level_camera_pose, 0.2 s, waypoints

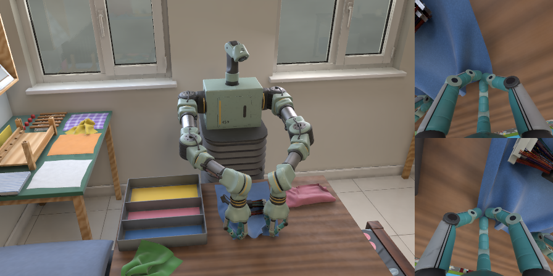R 99 957 1017, 1 100 0, 100 -1 9, 8, tips 0 -13 147, 10 6 147, -10 5 147. L 241 958 1030, -1 100 0, 100 1 9, 2, tips 0 4 144, 10 -6 147, -10 -6 147. Base. Camera 973, -1 47 88, 100 2 0
R525739504501600500600499509008t500500500i500500500m500500500 L560739507499600500600501509002t500500500i500500500m500500500 B500500500

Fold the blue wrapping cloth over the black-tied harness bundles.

R525740504501600500600499509001t500512496 L560740507499600500600501509001t500498499
